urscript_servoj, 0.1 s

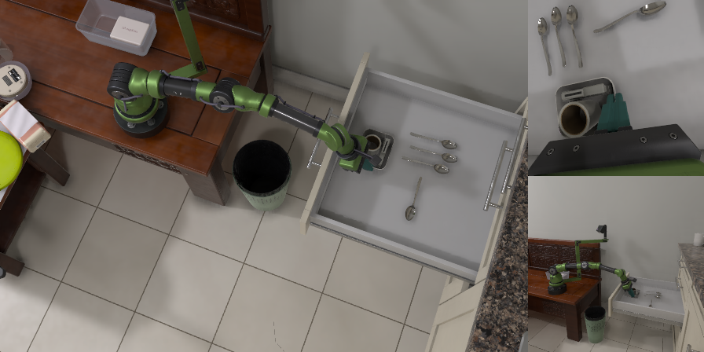R joints -54 74 -26 27 18 64 157, 466 542 503, 24 40 -88, 70 -70 -13, 2. Camera 933 117 2208, -31 8 -95, 40 91 -6
servoj([-0.9379, 1.2913, -0.4619, 0.4771, 0.3177, 1.1215, 2.7434])
rq_move(250)

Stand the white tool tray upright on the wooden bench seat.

servoj([-0.9461, 1.2642, -0.4611, 0.5105, 0.3174, 1.1180, 2.7368])
rq_move(255)
